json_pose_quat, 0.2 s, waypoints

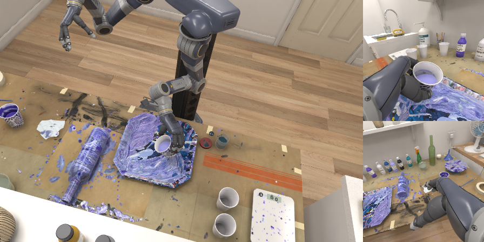R 449 -58 1066, -17 68 -72, 97 26 1, 96, tips 15 -12 123, 21 106 124, 4 106 125, -13 107 122, -28 104 102. L 325 459 879, 45 46 -77, 32 -88 -34, 48, tips 15 -15 124, 21 -78 125, 4 -79 125, -12 -76 121, -27 -75 109. Camera 625 857 1784, -38 -44 -81, -84 52 12
{"right": {"position": [0.449, -0.058, 1.066], "rotation": [0.296, -0.564, -0.735, -0.233], "gripper": 0.096, "thumb": [0.015, -0.012, 0.123], "index": [0.021, 0.106, 0.124], "middle": [0.004, 0.106, 0.125], "ring": [-0.013, 0.107, 0.122], "little": [-0.028, 0.104, 0.102]}, "left": {"position": [0.325, 0.459, 0.879], "rotation": [0.214, -0.934, -0.111, -0.265], "gripper": 0.048, "thumb": [0.015, -0.015, 0.124], "index": [0.021, -0.078, 0.125], "middle": [0.004, -0.079, 0.125], "ring": [-0.012, -0.076, 0.121], "little": [-0.027, -0.075, 0.109]}}

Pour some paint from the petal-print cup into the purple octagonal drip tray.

{"left": {"position": [0.323, 0.461, 0.879], "rotation": [0.248, -0.944, -0.083, -0.202], "gripper": 0.033, "thumb": [0.015, -0.027, 0.123], "index": [0.021, -0.072, 0.124], "middle": [0.004, -0.076, 0.124], "ring": [-0.012, -0.075, 0.121], "little": [-0.027, -0.076, 0.109]}}
